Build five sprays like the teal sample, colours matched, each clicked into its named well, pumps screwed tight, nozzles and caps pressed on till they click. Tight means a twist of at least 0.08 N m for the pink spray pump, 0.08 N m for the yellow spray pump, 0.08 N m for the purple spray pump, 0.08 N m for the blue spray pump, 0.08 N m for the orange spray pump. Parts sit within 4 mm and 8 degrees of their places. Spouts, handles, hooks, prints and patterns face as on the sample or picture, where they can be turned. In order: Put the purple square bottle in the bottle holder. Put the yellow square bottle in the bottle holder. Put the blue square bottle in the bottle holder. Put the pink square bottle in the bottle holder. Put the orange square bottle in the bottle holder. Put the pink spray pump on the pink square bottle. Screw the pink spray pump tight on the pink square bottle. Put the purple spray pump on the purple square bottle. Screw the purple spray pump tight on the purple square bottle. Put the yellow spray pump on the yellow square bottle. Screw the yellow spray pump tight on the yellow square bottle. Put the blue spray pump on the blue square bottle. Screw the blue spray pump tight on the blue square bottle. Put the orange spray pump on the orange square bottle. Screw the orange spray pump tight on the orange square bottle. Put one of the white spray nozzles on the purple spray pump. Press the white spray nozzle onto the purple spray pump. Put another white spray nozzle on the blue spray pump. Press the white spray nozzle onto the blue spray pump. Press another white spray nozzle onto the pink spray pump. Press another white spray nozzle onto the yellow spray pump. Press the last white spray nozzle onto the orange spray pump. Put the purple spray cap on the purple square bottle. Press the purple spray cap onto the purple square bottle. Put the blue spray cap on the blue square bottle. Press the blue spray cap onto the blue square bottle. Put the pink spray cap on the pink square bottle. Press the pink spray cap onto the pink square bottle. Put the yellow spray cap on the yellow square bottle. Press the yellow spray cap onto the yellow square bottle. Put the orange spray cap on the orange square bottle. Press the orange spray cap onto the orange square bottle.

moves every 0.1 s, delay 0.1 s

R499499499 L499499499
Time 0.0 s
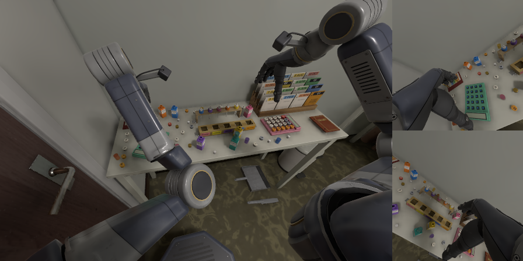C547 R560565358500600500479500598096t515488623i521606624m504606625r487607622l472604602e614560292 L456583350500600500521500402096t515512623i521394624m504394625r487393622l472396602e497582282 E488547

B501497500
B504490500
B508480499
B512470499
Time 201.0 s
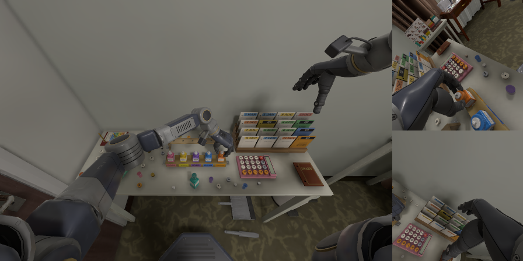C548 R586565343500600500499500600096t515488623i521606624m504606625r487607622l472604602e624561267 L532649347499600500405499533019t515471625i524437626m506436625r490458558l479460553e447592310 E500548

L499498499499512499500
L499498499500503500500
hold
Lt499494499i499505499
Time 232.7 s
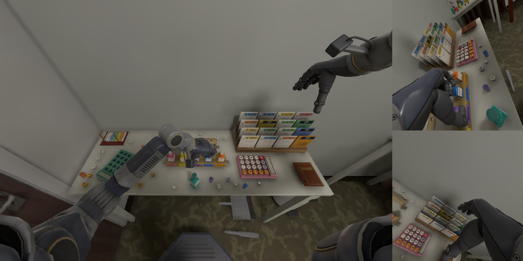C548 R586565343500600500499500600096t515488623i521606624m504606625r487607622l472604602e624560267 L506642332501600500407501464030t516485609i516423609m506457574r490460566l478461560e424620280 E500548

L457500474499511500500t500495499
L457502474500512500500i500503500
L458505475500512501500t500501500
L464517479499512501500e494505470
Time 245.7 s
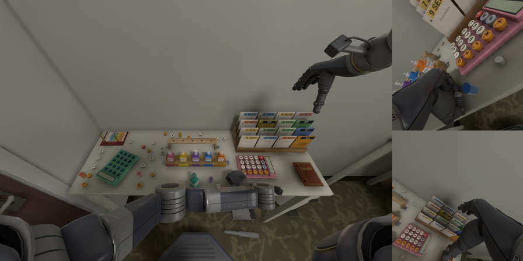C548 R586565343500600500499500600096t515488623i521606624m504606625r487607622l472604602e624560267 L546674316479598498509500400004t517468607i519442608m506456574r490460566l478461559e481615281 E500548

L499499499t501498498i501503498m500500498r500499498l501499499
L499494499i501503497m500500497r500500497l501499497
L499487500500501499500t501496498i501504498m500500497
L499480500500508499500t500497499m500500497r500500497
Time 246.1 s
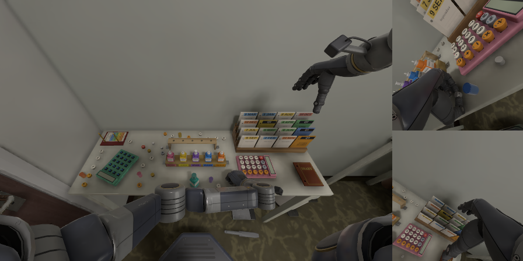C548 R586565343500600500499500600096t515488623i521606624m504606625r487607622l472604602e624560267 L546674316479598498509500400003t518467606i519443608m506456573r490460565l479461559e481615282 E500548

L497476500500515500500m500500497r500500497l500500498
L496474502500518501500m500500497l500500498e481501512
L494475504500518500500m500500497r500500497l500499498e480500512
L493476506500518500500
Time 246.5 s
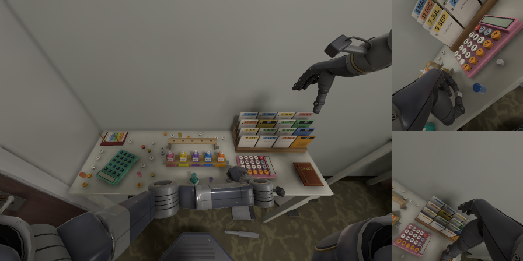C548 R586565343500600500499500600096t515488623i521606624m504606625r487607622l472604602e624560267 L545663317479598502490500401002t518467606i519443608m506456569r490460561l479460555e474616285 E500548

L491478507500519500500m500500497r500499498l500499498
L489480509500519500500
L486482512500518500500
L485484514500518500500m500499500r500499499
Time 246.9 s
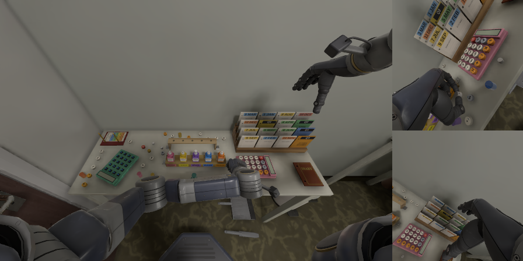C548 R586565343500600500499500600096t515488623i521606624m504606625r487607622l472604602e624560267 L542654321481598508462500407002t518467606i519443608m506456566r490459559l478459553e464617289 E500548

L484486515500518500500
L484488515500518500500e472499506
L483490515500519500500
L482492517500519500500
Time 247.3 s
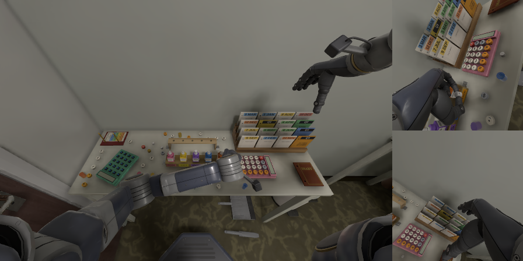C548 R586565343500600500499500600096t515488623i521606624m504606625r487607622l472604602e624560267 L536648328484598513438500421002t518466606i519443608m506455565r490458558l478459552e452617291 E500548

L482493517500518500500
L481495517500518500500
L481496518500518500500
L481497518500519499500
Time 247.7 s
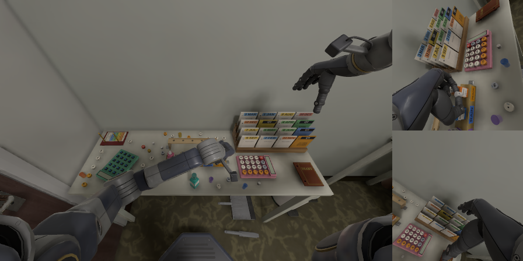C548 R586565343500600500499500600096t515488623i521606624m504606625r487607622l472604602e624560267 L528645336488598517419500442002t518466606i519443608m506455566r490458558l478459552e441616291 E500548

L481498518500519499500
L481499518500518500500
L482500517500518500500e485487508
L486501513500514500500
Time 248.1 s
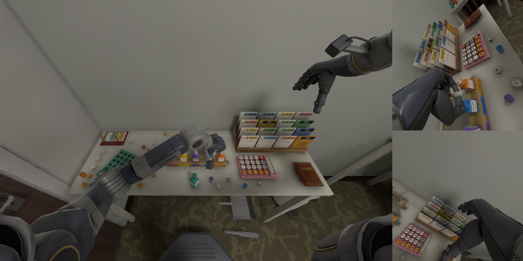C548 R586565343500600500499500600096t515488623i521606624m504606625r487607622l472604602e624560267 L520644344493598519406500467002t518466606i519443608m506455566r490458558l478459552e432613292 E500548

L490502508500510500500
L495502503
hold
hold
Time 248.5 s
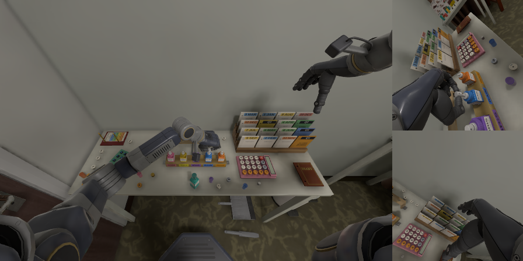C548 R586565343500600500499500600096t515488623i521606624m504606625r487607622l472604602e624560267 L516645348497598520402500482002t518466606i519443608m506455566r490458558l478459552e429611294 E500548

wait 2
L499501499501502500500
L499503500
L499503499501501500500
L499502499500501500500
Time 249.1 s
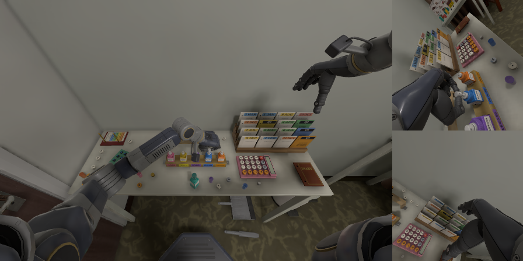C548 R586565343500600500499500600096t515488623i521606624m504606625r487607622l472604602e624560267 L516646349497598521401500484002t518466606i519443608m506455566r490458558l478459552e429611294 E500548

L499501499
hold
hold
Lt500499499i500502499
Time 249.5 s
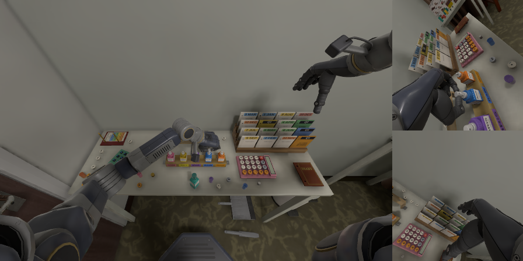C548 R586565343500600500499500600096t515488623i521606624m504606625r487607622l472604602e624560267 L516647349497598521401500484002t518466606i519443608m506455566r490458558l478459552e429611294 E500548

Lt501500500i500501500
Lt500502500i500498500
Lt500503500i500497500
Lt500504500i500496499
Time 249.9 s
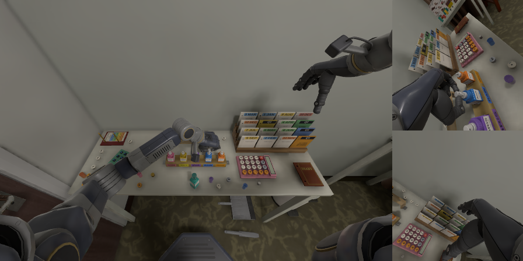C548 R586565343500600500499500600096t515488623i521606624m504606625r487607622l472604602e624560267 L516647349497598521401500484003t518467607i519442608m506455566r490458558l478459552e429611294 E500548

Lt499507500i499491499m500501502r500500502l500500502
Lt499505500m500501505r500502503l500501504
Li499495500m500500506r500503504
Lm500500506r500502503l500500503
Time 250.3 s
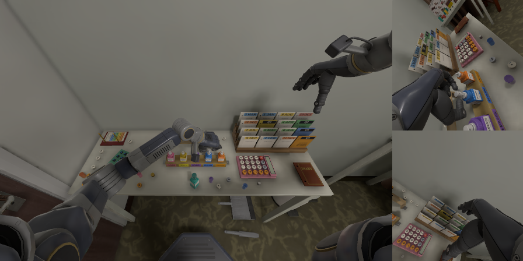C548 R586565343500600500499500600096t515488623i521606624m504606625r487607622l472604602e624560267 L516647349497598521401500484012t518473606i518436607m506456567r490458559l478459553e429611294 E500548

Lr500500502l500500502
L499495499t500499500r500500502
L499488499m500500501r500500502l500500501
L499487499r500500502l501500501
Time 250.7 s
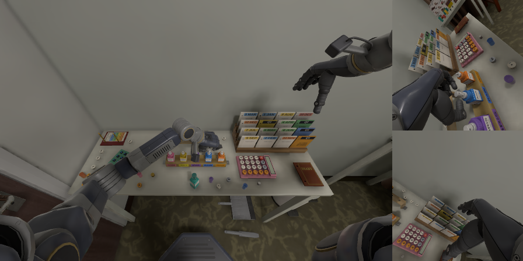C548 R586565343500600500499500600096t515488623i521606624m504606625r487607622l472604602e624560267 L516646349497598521401500484015t517474606i518433607m506456573r490461563l478460557e429611294 E500548

L499493499r500499502l501501502
hold
hold
L508500500494500502500
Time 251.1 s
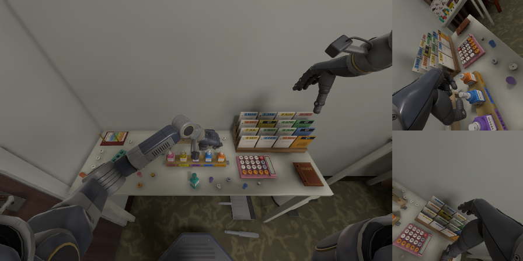C548 R586565343500600500499500600096t515488623i521606624m504606625r487607622l472604602e624560267 L516643349497598521401500484014t517473606i518433607m506456574r490460565l479461559e429610295 E500548

L515501501489500503500
L511502501492500502500
L503503500
L498505499499499502500
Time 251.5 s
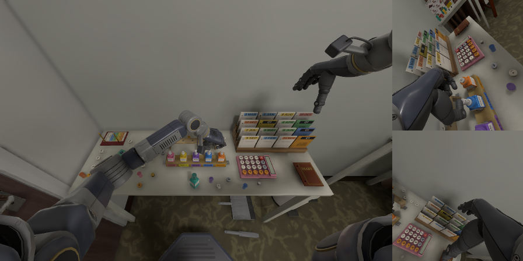C548 R586565343500600500499500600096t515488623i521606624m504606625r487607622l472604602e624560267 L521644349494599510401495485014t517473606i518433607m506456574r490460566l479461560e435606300 E500548

L497508498499499505500
L497510498499500506500
L497512499499500505500t501502501
L497515499499500505500t501502502
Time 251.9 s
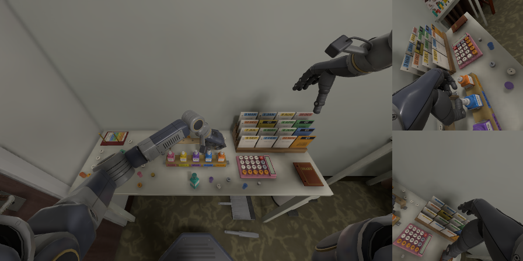C548 R586565343500600500499500600096t515488623i521606624m504606625r487607622l472604602e624560267 L520646349488599509402490484013t516472604i518433607m506456574r490460566l479461560e437605302 E500548

L497517499498500505500t501503503
L497517499t501503505
L497515499499499502500t502504506
L497515499500500500500t501504507
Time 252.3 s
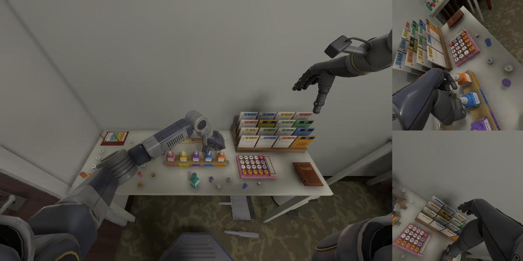C548 R586565344500600500499500600096t515488623i521606624m504606625r487607622l472604602e624561268 L520648350482598507403484484012t517472602i518433607m506456574r490460566l479461560e439604303 E500548

L497514499500500498500t502505508
L498509498501501494500
L500502498502501490500t502506508
L500493498502501487500t501506508e485511489
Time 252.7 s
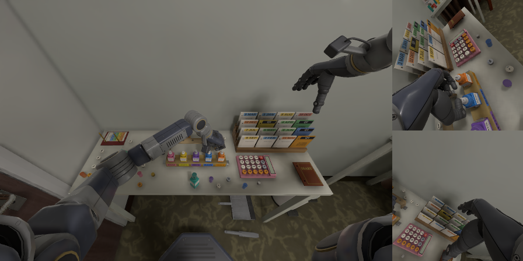C548 R586565344500600500499500600096t515488623i521606624m504606625r487607622l472604602e624561268 L520648350484598507402485484013t517472603i518433607m506456574r490460566l479461560e438605303 E500548

L500487498503501488500
L500488498502501492500t501504504
L500493497t500499498
L499498498501500499500t499497496
